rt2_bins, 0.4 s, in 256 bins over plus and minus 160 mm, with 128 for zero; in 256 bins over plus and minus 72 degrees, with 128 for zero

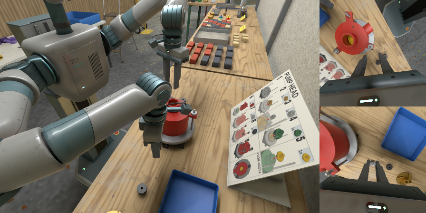R 588 -180 103, -1 0 -100, 36 -93 0, 21. L 516 94 197, 0 0 -100, -94 33 0, 44. Base. Camera 753 -445 586, -36 65 -67, 88 47 -2

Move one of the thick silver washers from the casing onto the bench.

0 132 122 82 128 128 128 255 126 112 106 128 128 125 167 128 128 128
